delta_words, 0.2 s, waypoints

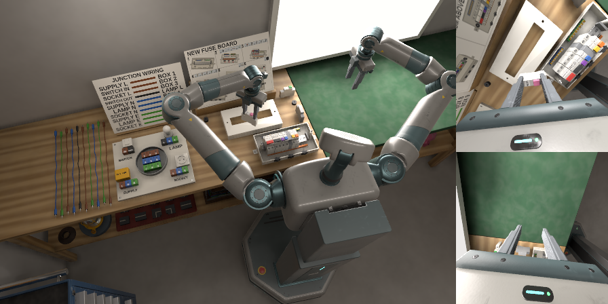R 542 1170 981, 1 100 0, 25 0 -97, 56. L 67 1239 857, -1 100 0, 84 0 -54, 44. Base. Camera 1408, -3 88 47, 100 3 0

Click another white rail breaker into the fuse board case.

R right 0 L right 82 near 19 cw 14 close 10 B500500500
